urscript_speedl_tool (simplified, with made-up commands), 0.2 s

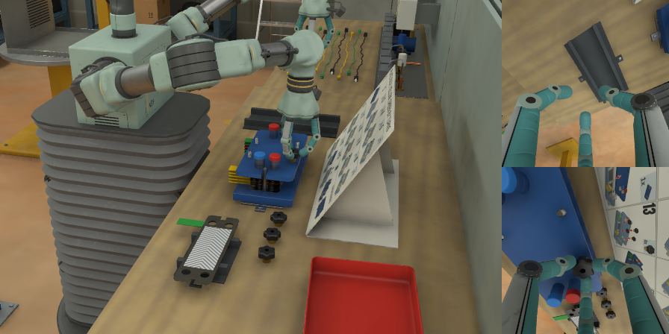R 110 586 1227, -3 100 -4, 47 -2 -88, 27, tips 0 -24 145, 13 11 146, -19 13 147. L 185 455 1661, 0 100 0, -22 0 -97, 44, tips 0 30 147, 26 -15 146, -26 -15 146. Base. Camera 692, 1 46 89, 100 -1 0

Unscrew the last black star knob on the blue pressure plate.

right: speedl(in_tool([0.002, -0.001, -0.001, 0.00, -0.01, -0.65]), a=5)
right: rq_move(233)
right: set_thumb([0.000, 0.000, 0.000])
right: set_index([0.003, 0.000, 0.007])
right: set_middle([0.001, -0.005, -0.003])
left: speedl(in_tool([0.000, -0.002, 0.000, 0.00, 0.00, 0.00]), a=5)
left: rq_move(176)
left: set_thumb([0.000, 0.000, 0.000])
left: set_index([0.000, 0.000, 0.000])
left: set_middle([0.000, 0.000, 0.000])
set_base([0.000, 0.000, 0.00])
